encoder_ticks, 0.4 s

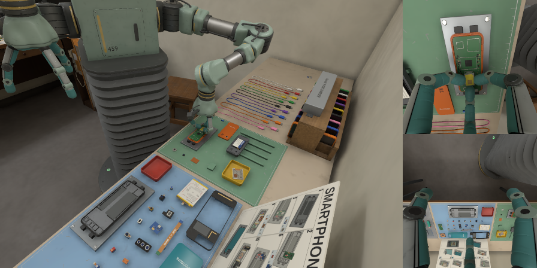R joints 107 48 -74 117 -120 141 110, 390 -229 314, 0 0 -100, 0 100 0, 142, tips 0 -82 147, 71 41 147, -71 41 147. L joints 85 48 -106 125 -131 91 -72, 388 214 26, 0 0 -100, -56 -83 0, 16, tips 0 17 132, 14 -9 132, -12 -7 132. Torso joints 344. Base. Camera 981 -130 584, -66 38 -65, 45 89 6
3261,2600,1207,3384,678,3648,3303,142,0,-82,147,71,41,147,-71,41,147,3020,2600,847,3472,557,3086,1228,16,0,17,132,14,-9,132,-12,-7,132,344,0,0,2048

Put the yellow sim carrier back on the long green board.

3261,2599,1206,3384,678,3648,3303,142,0,-82,147,71,41,147,-71,41,147,3014,2601,845,3470,553,3082,1229,12,0,15,131,12,-6,130,-11,-7,132,344,0,0,2048
